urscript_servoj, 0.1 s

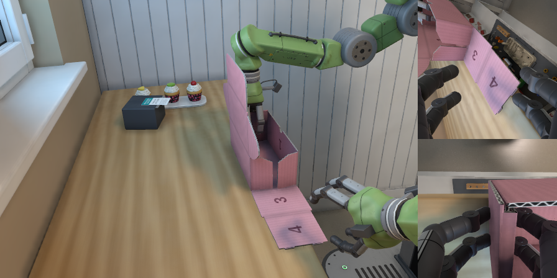R joints -4 -21 74 52 52 -132 -38, 479 -154 835, 0 5 -100, -3 100 5, 3, tips 18 -1 142, 18 18 141, -18 18 141, -18 -1 142. L joints 46 -14 54 57 131 -165 -14, 420 291 868, 25 -80 -55, -35 46 -82, 71, tips 18 45 147, 18 -41 147, -18 -41 147, -18 41 147. Torso joints 686. Base. Camera 684 813 1326, -8 -88 -46, -99 12 -6
servoj([-0.0741, -0.3629, 1.2850, 0.9097, 0.9015, -2.3077, -0.6652]) # right
rq_move(248) # right
set_thumb([0.018, -0.001, 0.142]) # right
set_index([0.018, 0.018, 0.141]) # right
set_middle([-0.018, 0.018, 0.141]) # right
set_ring([-0.018, -0.001, 0.142]) # right
servoj([0.8101, -0.2424, 0.9486, 0.9930, 2.2833, -2.8770, -0.2425]) # left
rq_move(112) # left
set_thumb([0.018, 0.045, 0.147]) # left
set_index([0.018, -0.041, 0.147]) # left
set_middle([-0.018, -0.041, 0.147]) # left
set_ring([-0.018, 0.041, 0.147]) # left
set_torso([0.686])
set_base([0.000, 0.000, 0.0000])

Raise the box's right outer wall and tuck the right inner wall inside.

servoj([-0.0744, -0.2784, 1.2242, 0.8720, 0.8881, -2.2932, -0.7582]) # right
rq_move(255) # right
set_thumb([0.018, 0.016, 0.130]) # right
set_index([0.018, -0.003, 0.133]) # right
set_middle([-0.018, -0.004, 0.132]) # right
set_ring([-0.018, 0.025, 0.124]) # right
servoj([0.9158, -0.1308, 0.7173, 1.0216, 2.2358, -2.8124, -0.5639]) # left
set_thumb([0.018, 0.043, 0.147]) # left
set_index([0.018, -0.043, 0.147]) # left
set_middle([-0.018, -0.043, 0.147]) # left
set_ring([-0.018, 0.043, 0.146]) # left
set_base([0.000, 0.000, -0.0005])
